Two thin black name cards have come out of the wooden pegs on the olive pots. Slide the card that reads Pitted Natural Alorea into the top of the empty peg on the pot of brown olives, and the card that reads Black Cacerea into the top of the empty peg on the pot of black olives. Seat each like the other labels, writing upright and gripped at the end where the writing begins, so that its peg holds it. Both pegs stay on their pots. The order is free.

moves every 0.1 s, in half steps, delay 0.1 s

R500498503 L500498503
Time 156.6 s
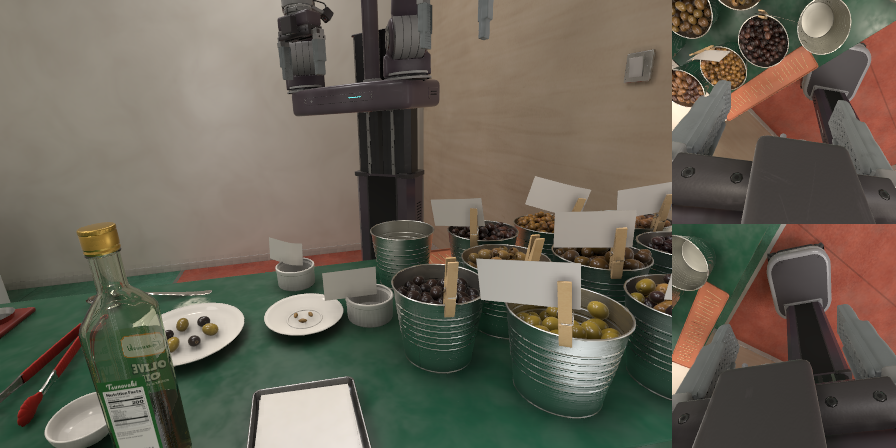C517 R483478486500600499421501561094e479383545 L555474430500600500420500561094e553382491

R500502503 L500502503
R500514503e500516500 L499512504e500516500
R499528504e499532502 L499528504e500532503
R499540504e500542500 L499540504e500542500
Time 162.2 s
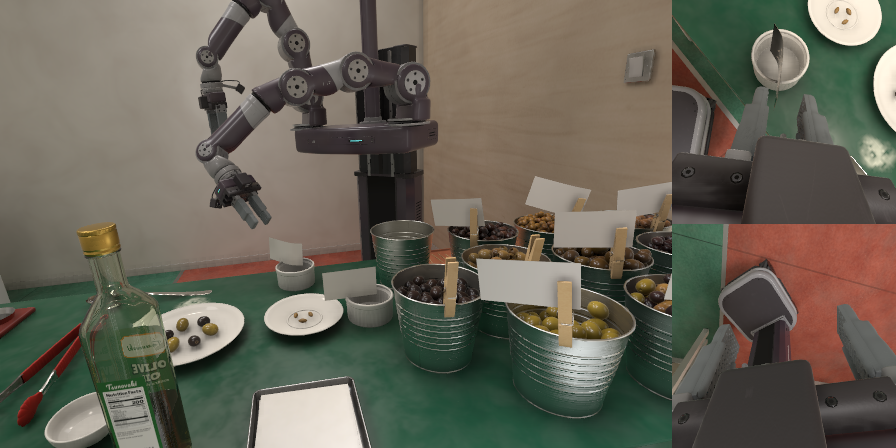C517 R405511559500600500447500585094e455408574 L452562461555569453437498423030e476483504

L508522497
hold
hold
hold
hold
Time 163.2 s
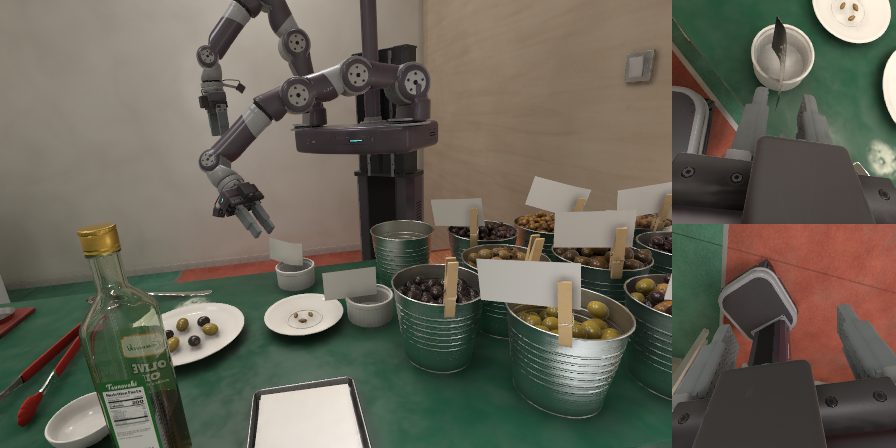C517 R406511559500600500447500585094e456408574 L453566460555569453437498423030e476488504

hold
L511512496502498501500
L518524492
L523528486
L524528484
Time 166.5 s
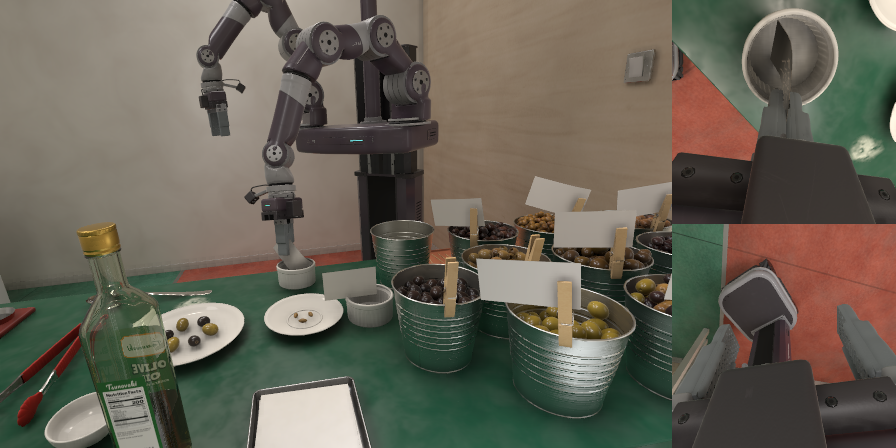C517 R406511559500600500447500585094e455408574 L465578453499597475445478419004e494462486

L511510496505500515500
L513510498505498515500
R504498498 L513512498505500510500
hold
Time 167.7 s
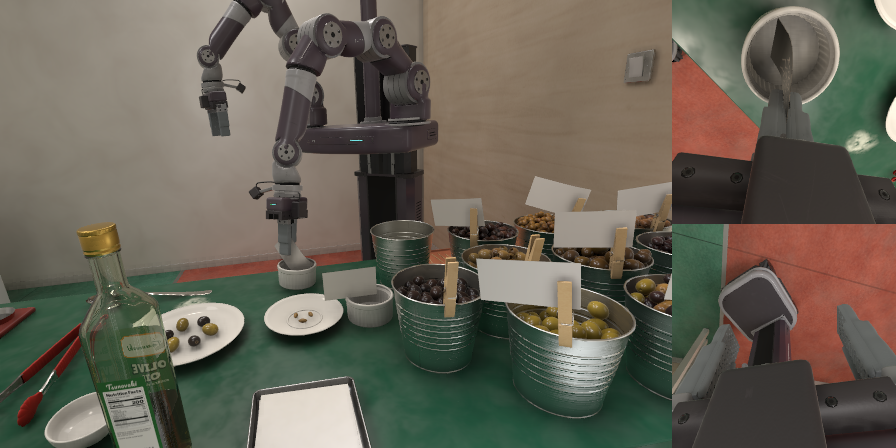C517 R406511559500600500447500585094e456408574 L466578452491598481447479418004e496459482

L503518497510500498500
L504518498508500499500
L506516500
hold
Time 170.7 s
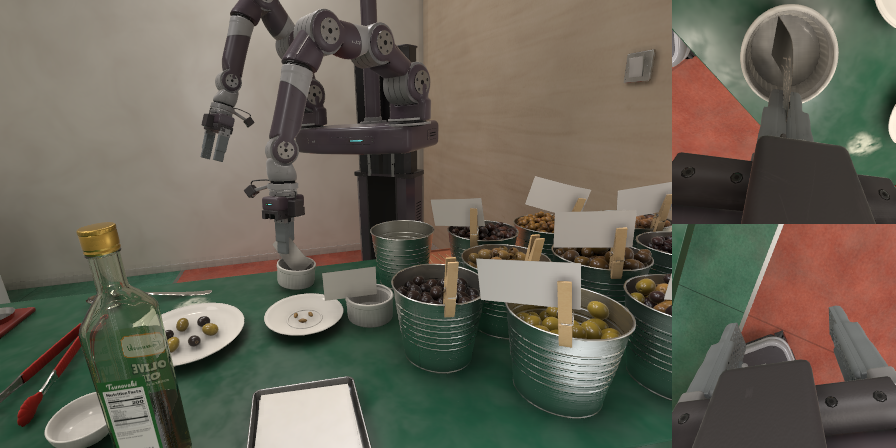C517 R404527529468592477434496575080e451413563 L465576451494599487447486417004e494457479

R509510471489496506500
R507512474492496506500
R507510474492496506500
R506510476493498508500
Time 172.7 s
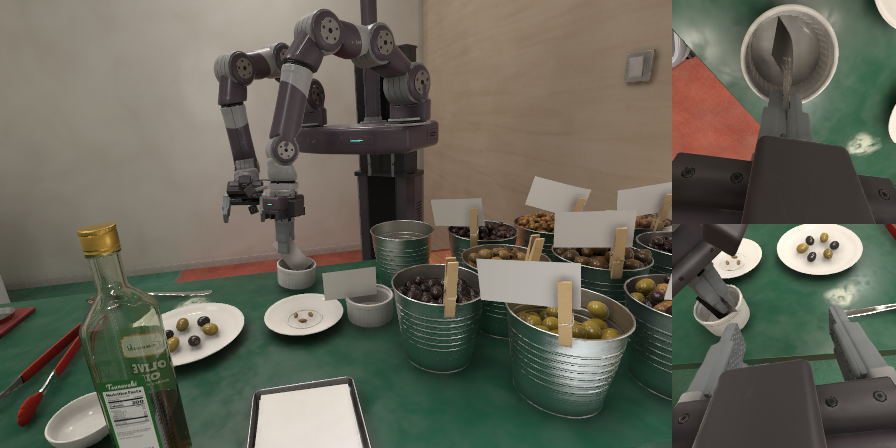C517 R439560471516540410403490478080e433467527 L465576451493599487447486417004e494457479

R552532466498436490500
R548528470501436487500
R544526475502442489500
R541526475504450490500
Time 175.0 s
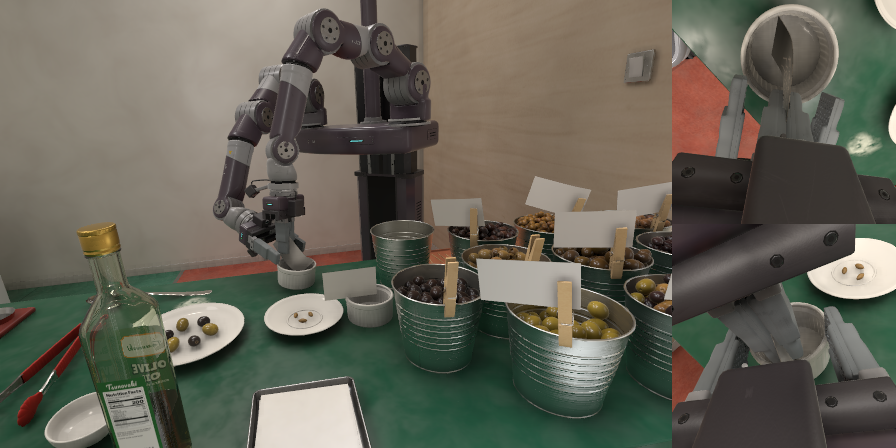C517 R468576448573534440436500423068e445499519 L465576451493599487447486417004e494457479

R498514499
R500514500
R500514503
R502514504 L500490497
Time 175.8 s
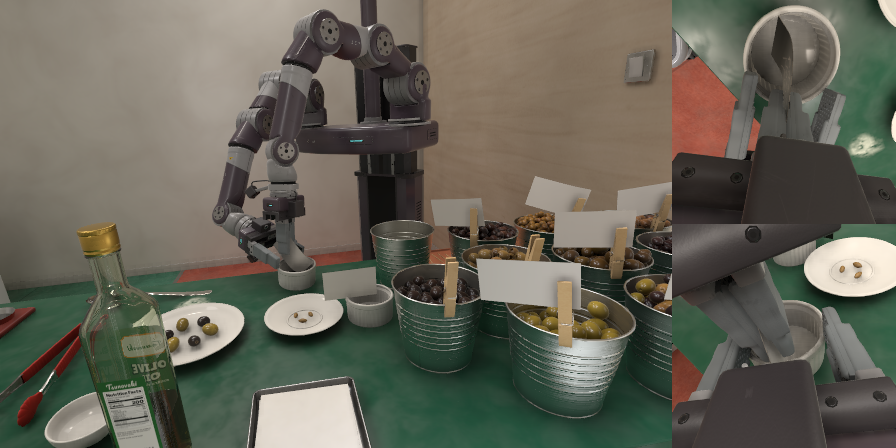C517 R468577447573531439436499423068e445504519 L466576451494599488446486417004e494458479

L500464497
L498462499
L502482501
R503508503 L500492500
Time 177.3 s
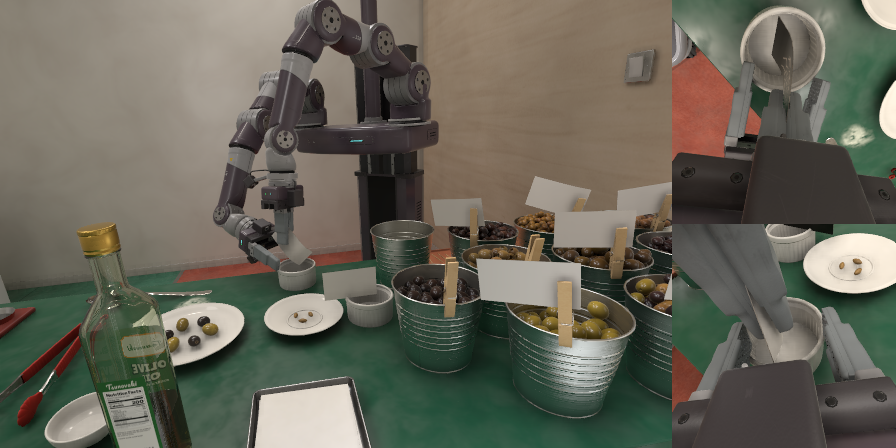C517 R468579447572533439436498423068e445505519 L466570451494599487447485417004e495452479

R491478516 L515450489492512488500
R473466524 L530428478490514484500
R456464541 L546418466490514481500
R444462552 L562424451490512481500
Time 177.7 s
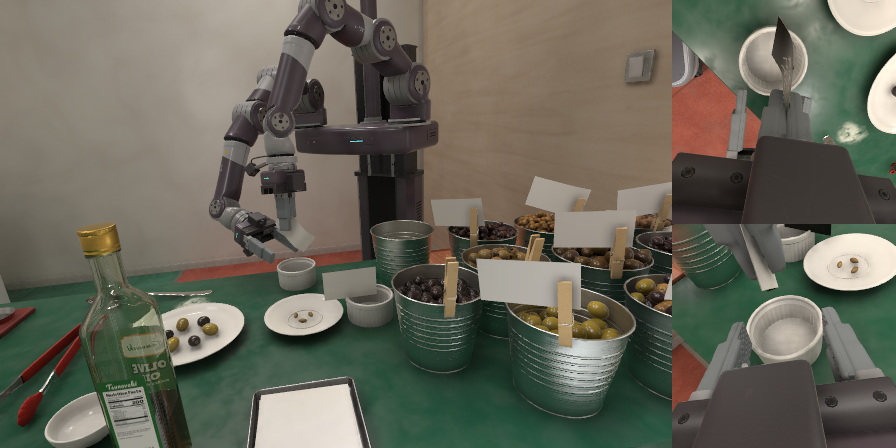C517 R463574451572534440436500423068e442499520 L470559447500598482439486422004e498445482

R437460559 L577436440490508481500
R439456566 L584442432492506479500
R442454569 L586444429492504479500
R446454570 L586452429492502479500
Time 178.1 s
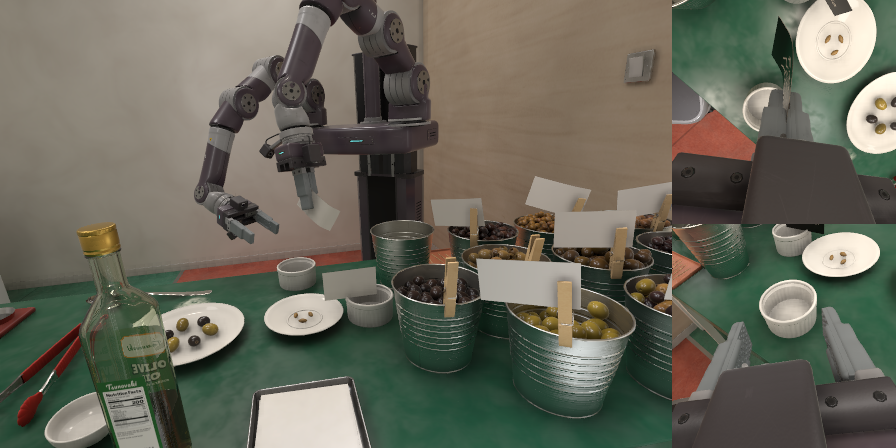C517 R450566465572534439436500424068e433489527 L486545434513596475432490427004e507436480

R445452572 L590458428492502479500
R448454569 L592468426493500478500
R452458564 L593476425493498478500
R463466548 L593484425494496476500
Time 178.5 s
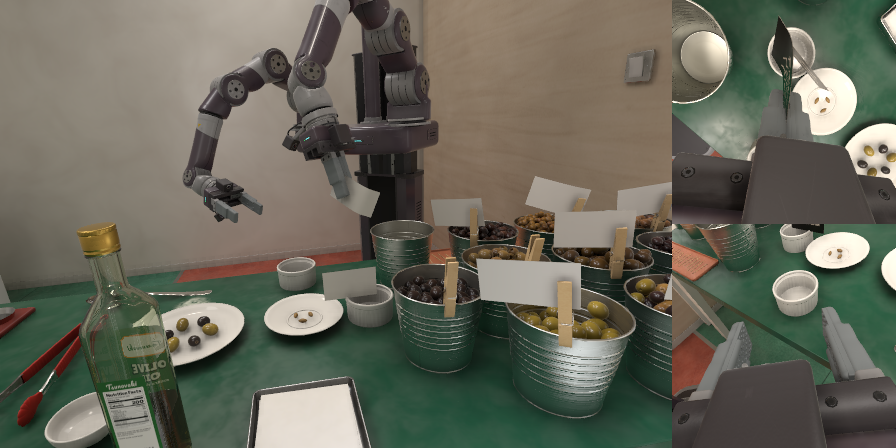C517 R438557479572534439436500424068e425479536 L505538418526592471431497428004e516433475

R474476533 L597488423494494476500
R487486518 L597492423496494475500
L596492424496492475500
L599490424497490473500
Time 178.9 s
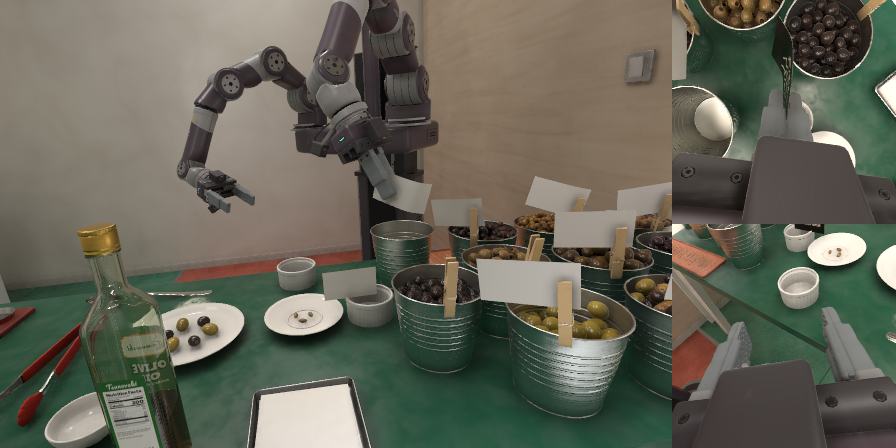C517 R433553485572534440436500423068e421475541 L525535402543585470434507425004e522438467

L596492427497490473500
L592496429497488479500
L589502432498484485500
L577510443499484492500
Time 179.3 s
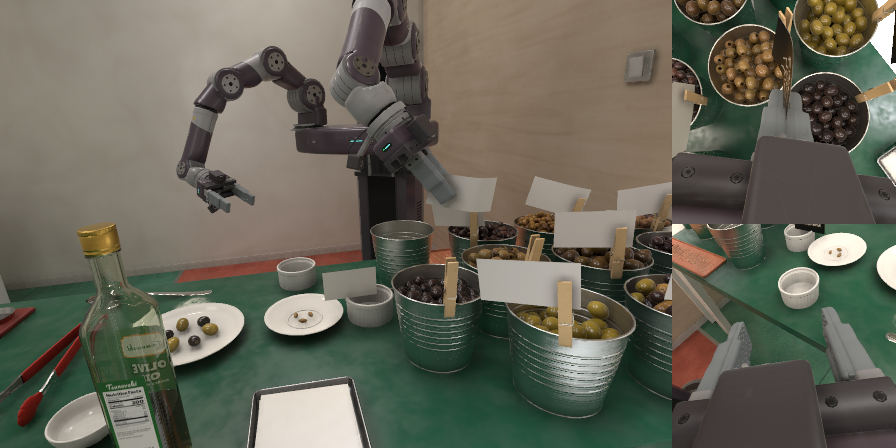C517 R433553485572534440436500423068e421475541 L545534386559577474443516419004e528449457

L562518453498486496500
L546518466498490499500
L533516478497494500500
L516508490
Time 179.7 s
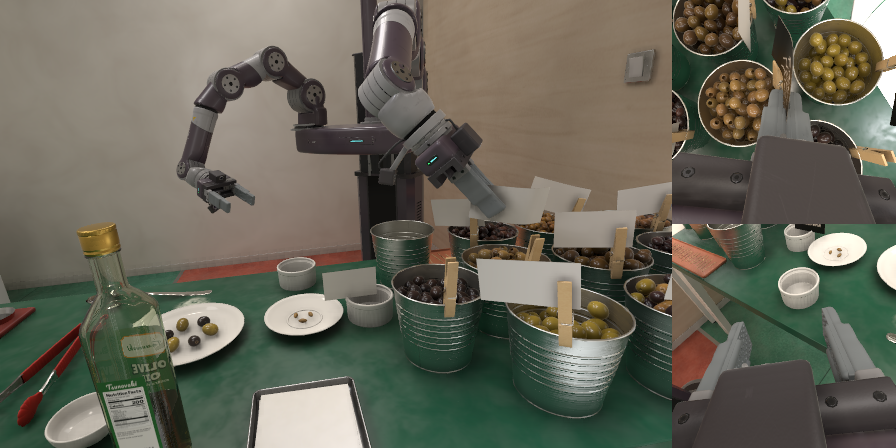C517 R434553485572534440436500423068e421475541 L557538376563575480452518414004e534462449

L507500498500500500500
L500498503
hold
hold
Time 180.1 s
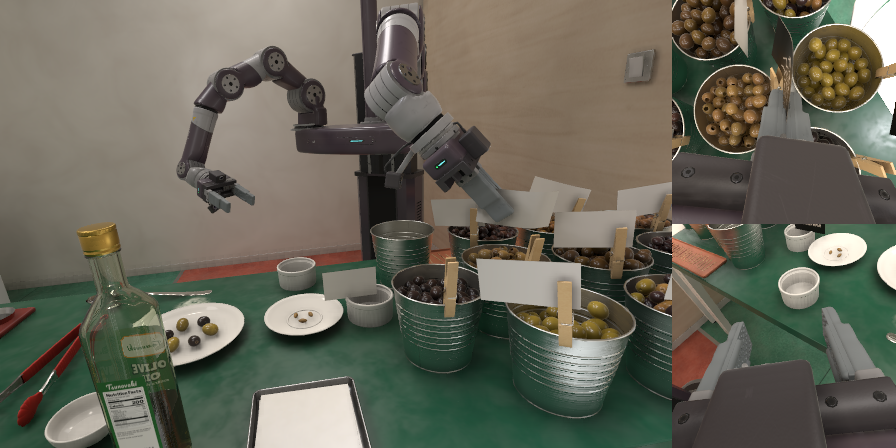C517 R434553485572534440436500423068e421475541 L559538376563575480452518414004e535465448

hold
hold
L502496504
hold
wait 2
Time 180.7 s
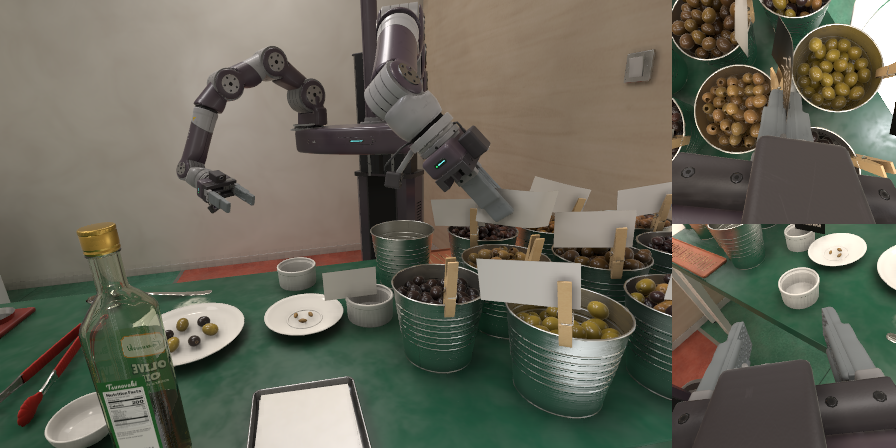C517 R434553485572534440436500423068e421475541 L559538376563575480452518414004e535464448

L500504503499498502500
L500510503
L502514504
L500514506
L500516506
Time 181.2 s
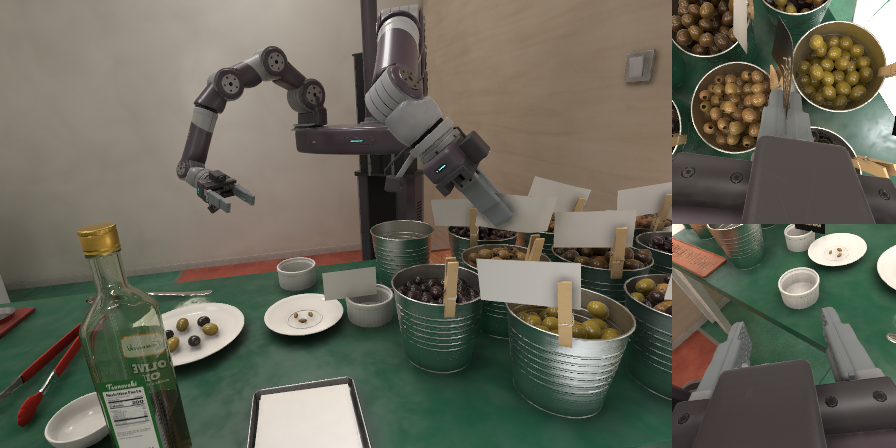C517 R434553485572534440436500423068e421475541 L559540376563576481453517413004e535466448

L499516504
L500518506
L499518507
L499510504
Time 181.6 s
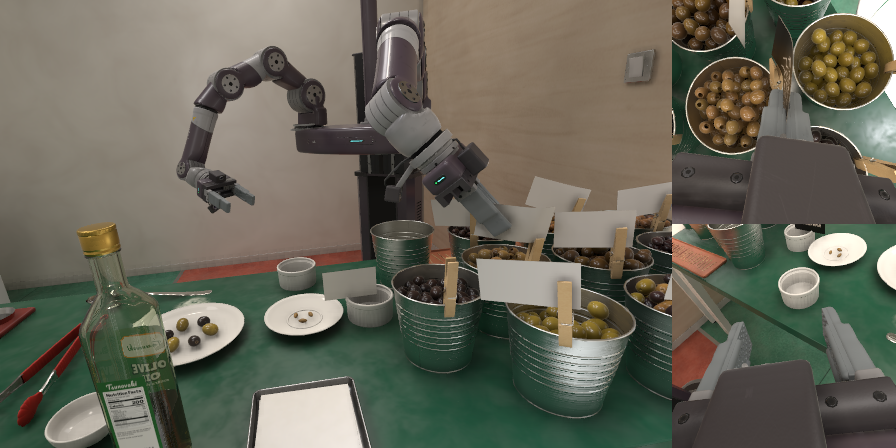C517 R434553485572534440436500423068e421475541 L559545376563575481453517413004e535468447

hold
hold
hold
hold
L500502503
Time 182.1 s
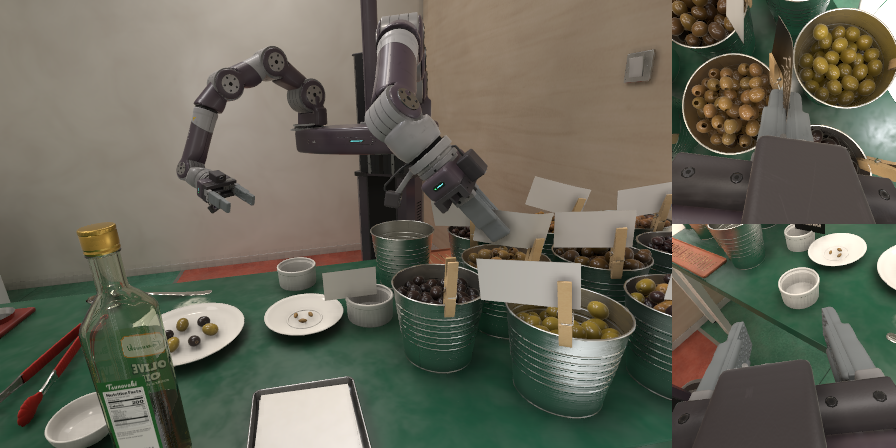C517 R434553485572534440436500423068e421475541 L558546377563576481453517413004e534469447

L500506506
L500510506
L499510504
L499512504
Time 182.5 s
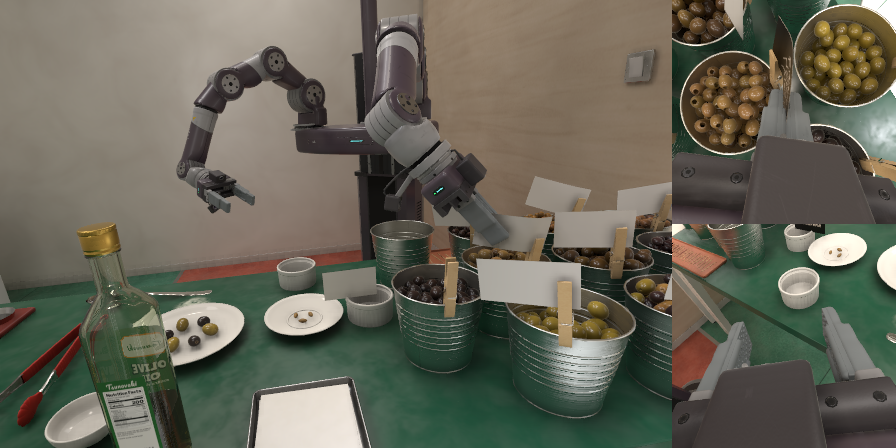C517 R434553485572534440436500423068e421475541 L558548377563576481453517413004e534469447

L500512506
hold
hold
hold
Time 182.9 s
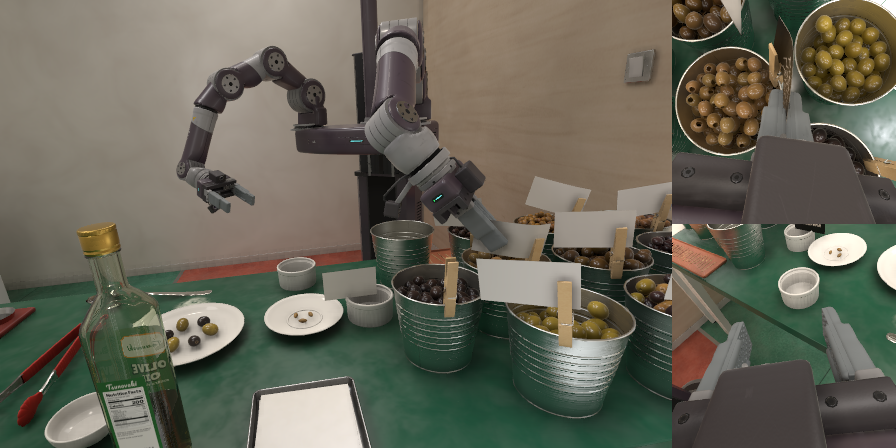C517 R434553485572534440436500423068e421475541 L558550377563576480453517413004e534471447

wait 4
L502496504500500500518
hold
hold
hold
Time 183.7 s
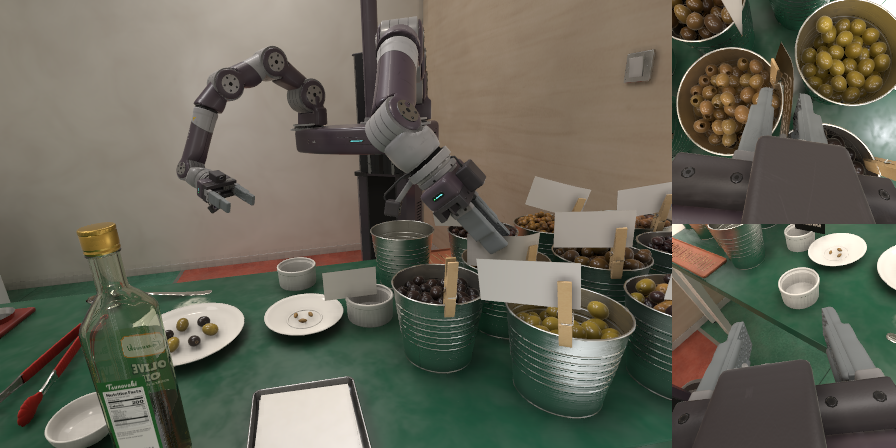C517 R434553485572534440436500423068e421475541 L558550377562576480453517414022e534471447

L500488500
L501468498
L503448497
L502438494
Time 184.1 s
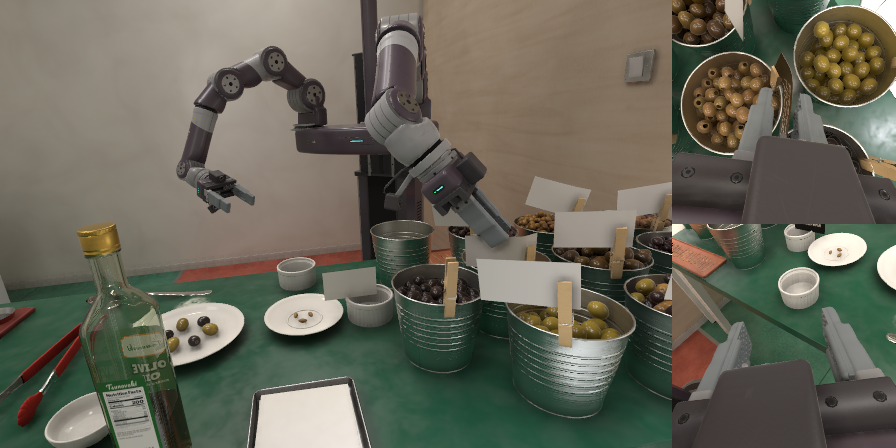C517 R434553485572534440436500423068e421475541 L558546377562576480453517414022e534469447

L514444493
L531462492
L549482493
L559496493
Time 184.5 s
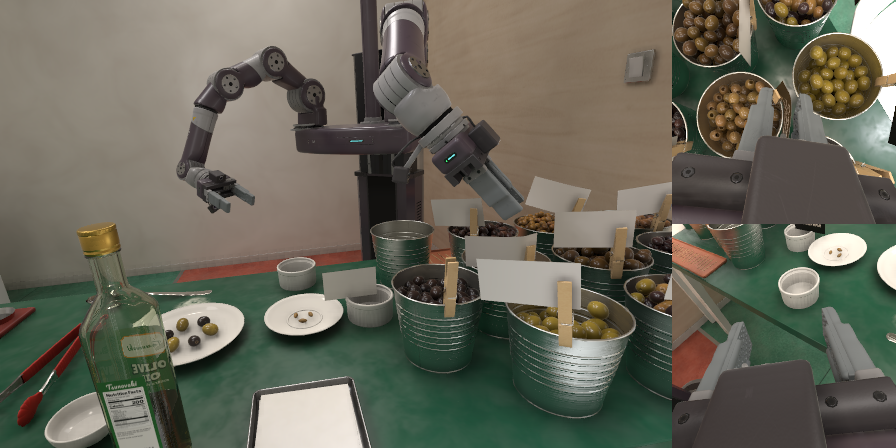C517 R434553485572534440436500423068e421475541 L563536375562576480453517414022e537463448

L554504497
L541510499
L523510501
L509504502
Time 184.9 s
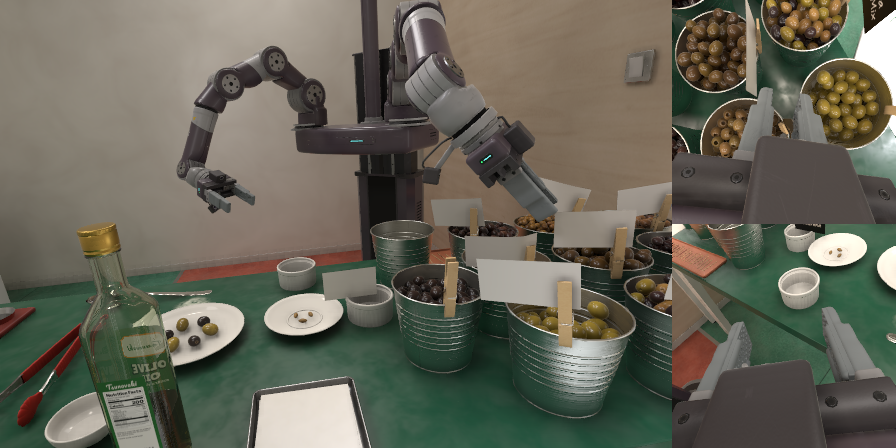C517 R434553485572534440436500423068e421475541 L573538374562576481453517414022e543464447

hold
hold
hold
hold
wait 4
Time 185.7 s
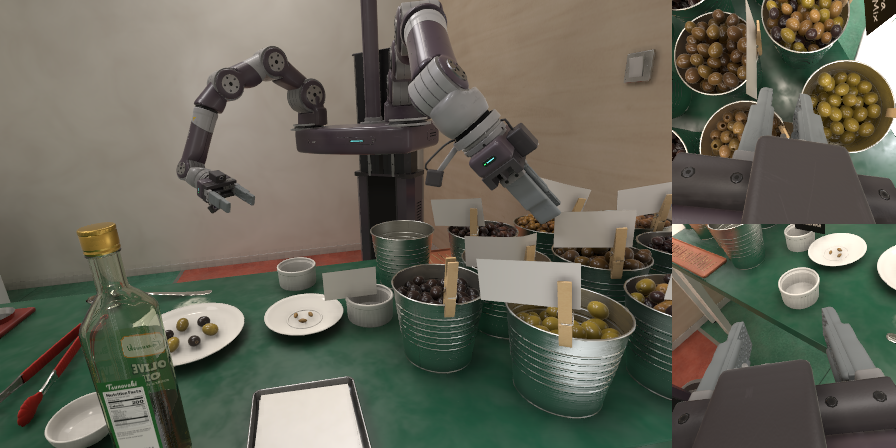C517 R434553485572534440436500423068e421475541 L574538374563576480453517414022e543464447

hold
L497498503500500500504
L482500505498500496500
L465502507497502492500
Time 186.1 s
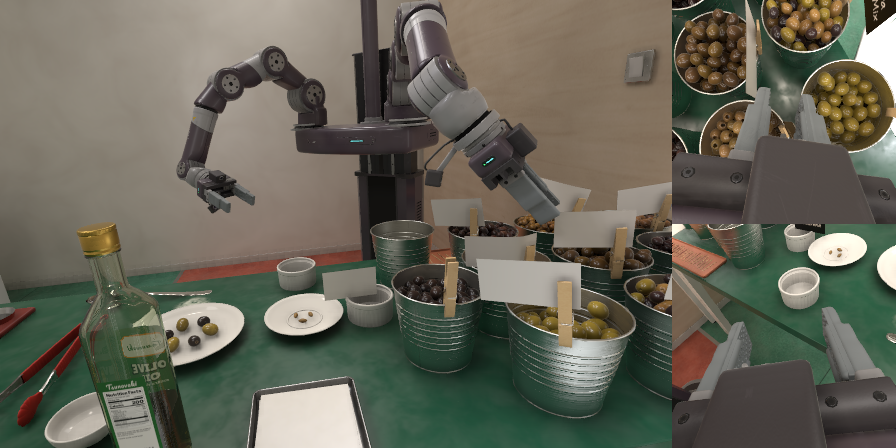C517 R434553485572534440436500423068e421475541 L573538374563575480453517413026e543464447

L447504509496504486500
L435506510496504483500
L434512511495502482500
L444520512495502485500
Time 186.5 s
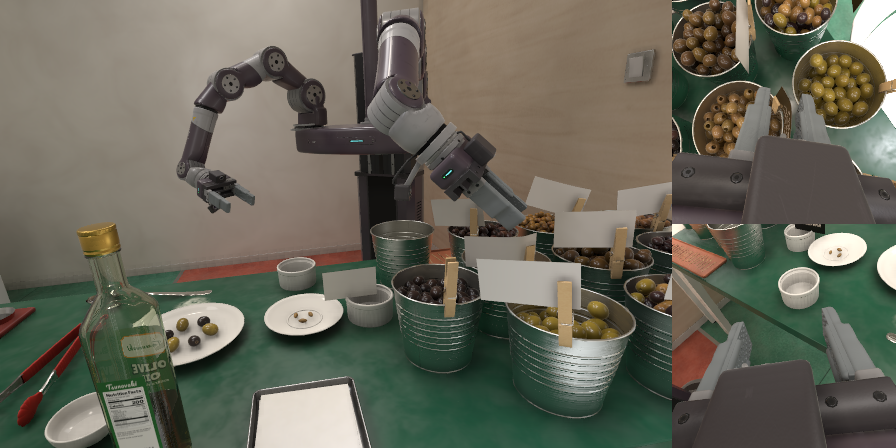C517 R434553485572534440436500423068e421475541 L561540375570568477453520414026e535467447

L468536512497502492500
L492546512498502496500
L505542510
L508536509
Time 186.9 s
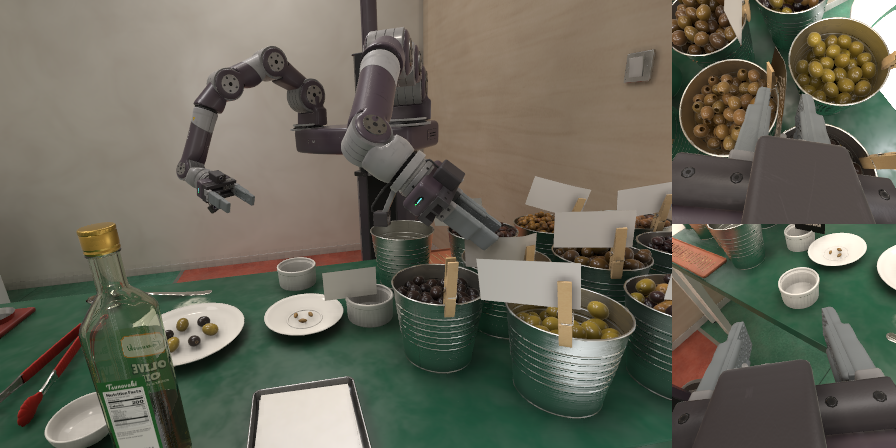C517 R434553485572534440436500423068e421475541 L555548377574563475453521414026e529474448

L506528508
L505524507
L503512505
hold
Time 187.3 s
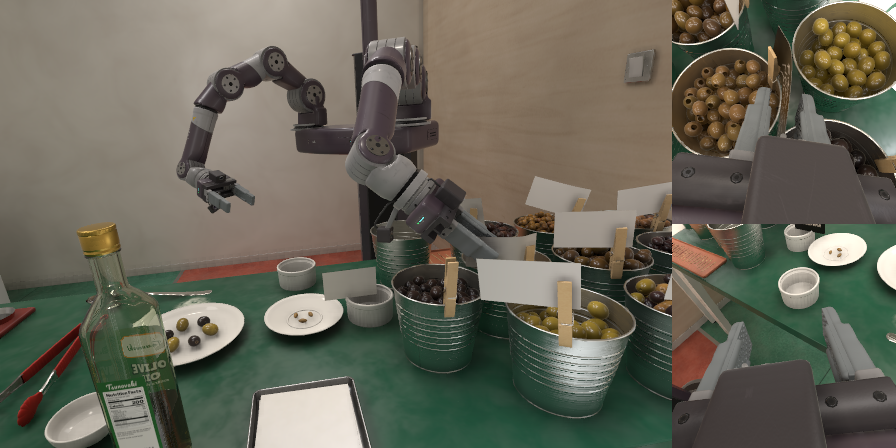C517 R434553485572534440436500423068e421475541 L556555378574563475453521414026e529479447

hold
hold
L500498503500500500481
hold
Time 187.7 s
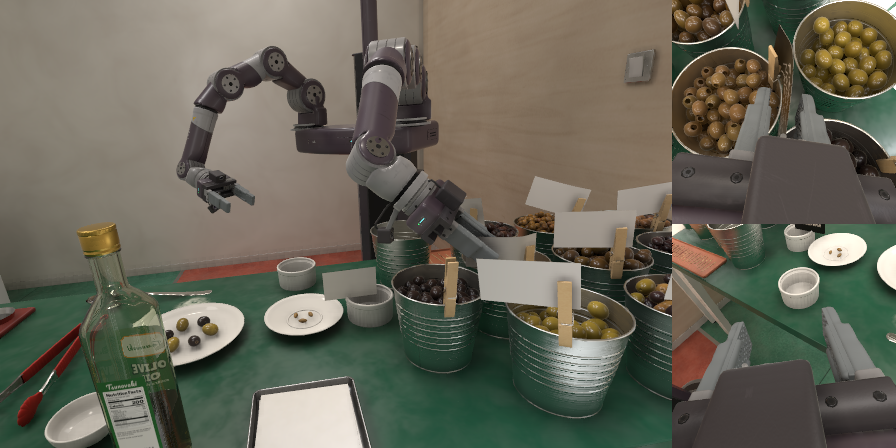C517 R434553485572534440436500423068e421475541 L556555378574563475453521414026e529479447

hold
L502496501500500500497
hold
hold
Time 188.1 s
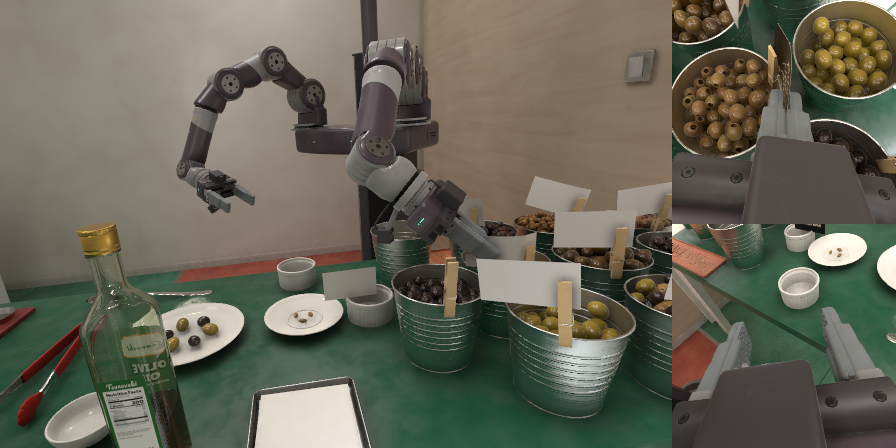C517 R434553485572534440436500423068e421475541 L556555378574563475453521414004e529479447

hold
L500498503
hold
hold
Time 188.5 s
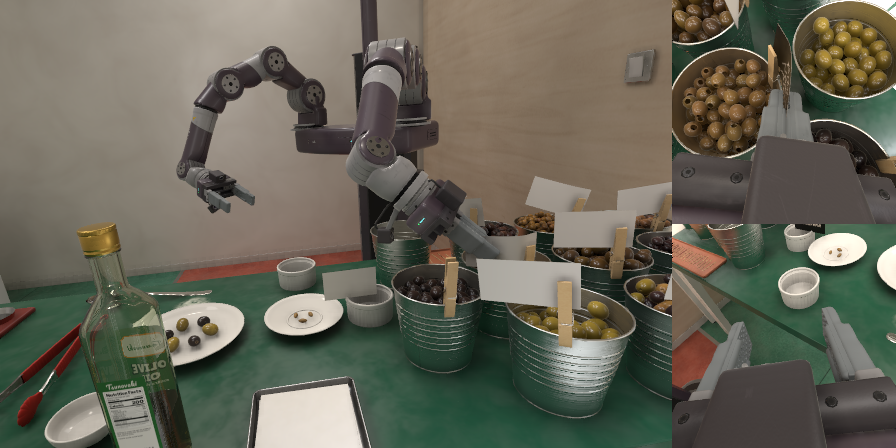C517 R434553485572534440436500423068e421475541 L556555378574563475453521414004e529479447

hold
hold
hold
hold
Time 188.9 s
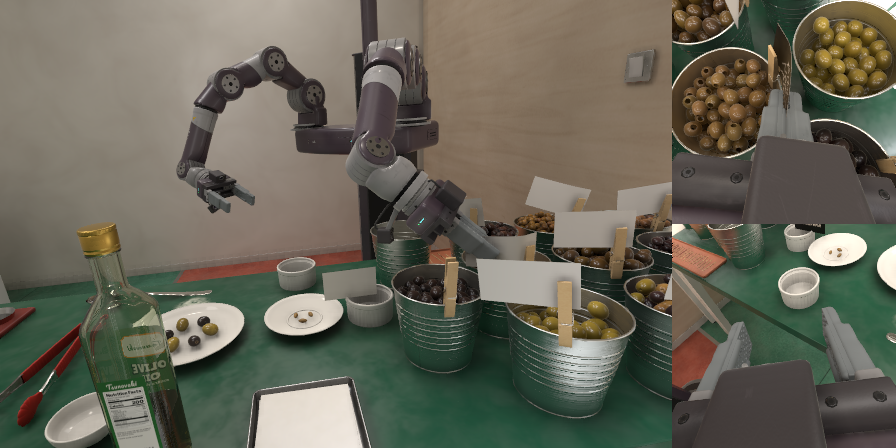C517 R434553485572534440436500423068e421475541 L556555378574563475453521414004e529479447

hold
hold
L500500503
L502502504
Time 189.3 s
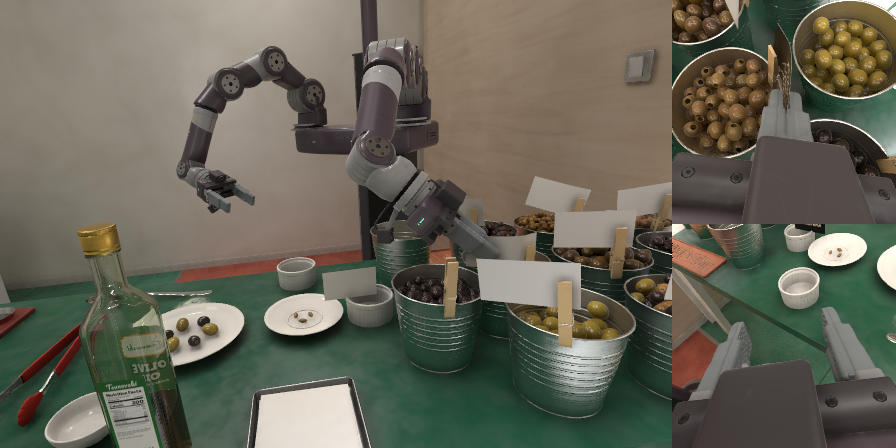C517 R434553485572534440436500423068e421475541 L556555378574563475453521414004e529479447

L502502504
L503502503
L502502501
hold
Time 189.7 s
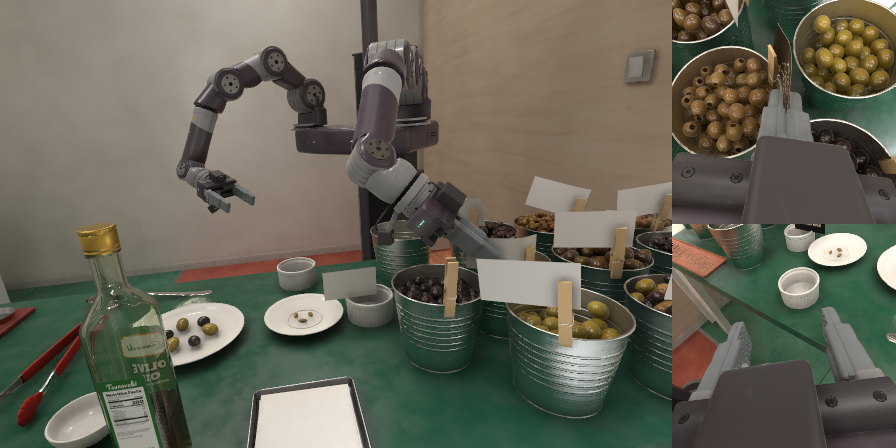C517 R434553485572534440436500423068e421475541 L557556378574563475453521414004e529480447

L500498503
hold
hold
hold
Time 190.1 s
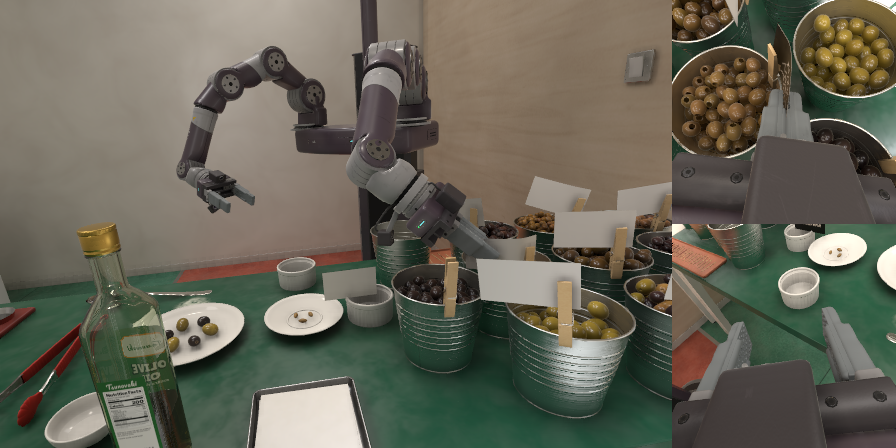C517 R434553485572534440436500423068e421475541 L556556378574563475453521414004e529480447

hold
hold
hold
hold
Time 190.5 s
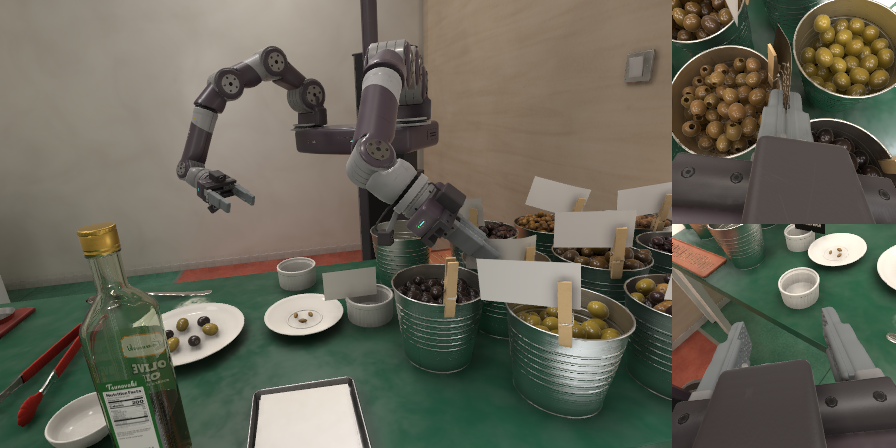C517 R434553485572534440436500423068e421475541 L556556378574563475453521414004e529480447

hold
hold
hold
hold
hold
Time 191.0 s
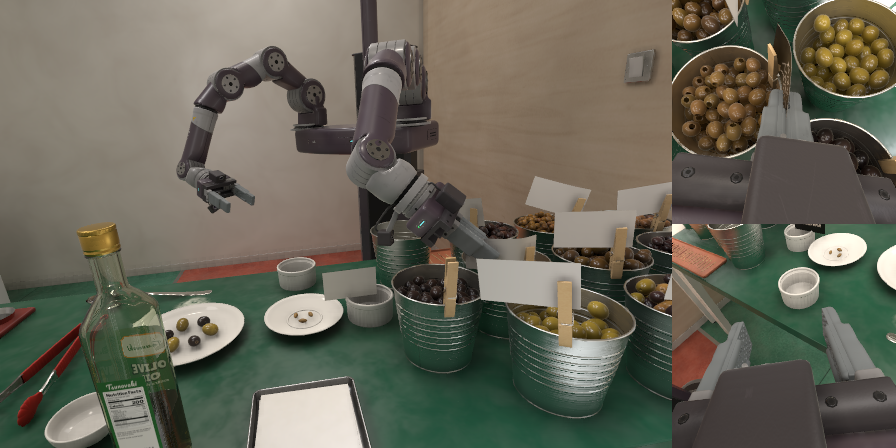C517 R434553485572534440436500423068e421475541 L556556378574563475453521414004e529480447

hold
hold
hold
hold
